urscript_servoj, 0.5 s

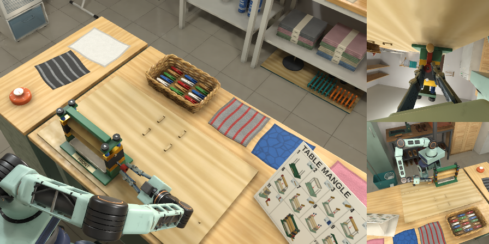R joints 99 69 35 98 16 79 15, 294 -219 92, 40 88 -25, -88 29 -38, 21. Torso joints 415. Base. Camera -270 -619 1253, 58 20 -79, 37 -93 3
servoj([1.7269, 1.1981, 0.6192, 1.7105, 0.2776, 1.3743, 0.2541])
rq_move(216)
set_torso([0.415])
set_base([0.000, 0.000, 0.0000])

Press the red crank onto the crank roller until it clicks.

servoj([1.7237, 1.1915, 0.6230, 1.7209, 0.2813, 1.3679, 0.2563])
rq_move(236)
set_base([0.000, 0.000, -0.0002])
